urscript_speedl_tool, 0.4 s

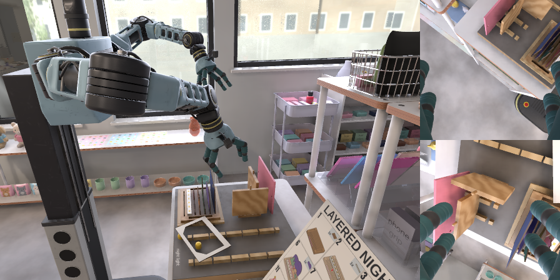R 52 386 719, 35 93 12, -86 37 -34, 72, tips 19 -42 128, 19 46 131, -19 45 129, -19 -46 131. L 17 240 1084, 40 83 -38, -72 3 -70, 112, tips 19 66 131, 19 -66 131, -19 -66 131, -19 66 131. Base. Camera 637, -1 39 92, 100 2 0

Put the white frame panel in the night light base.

speedl(in_tool([0.030, 0.165, 0.179, -0.55, -0.15, -0.28]), a=5) # right
rq_move(175) # right
set_thumb([0.000, 0.036, -0.031]) # right
set_index([0.000, -0.039, -0.041]) # right
set_middle([0.000, -0.038, -0.035]) # right
set_ring([0.000, 0.038, -0.041]) # right
speedl(in_tool([0.000, 0.000, 0.000, 0.00, 0.00, 0.00]), a=5) # left
rq_move(0) # left
set_thumb([0.000, 0.000, 0.000]) # left
set_index([0.000, 0.000, 0.000]) # left
set_middle([0.000, 0.000, 0.000]) # left
set_ring([0.000, 0.000, 0.000]) # left
set_base([0.000, 0.000, 0.000])
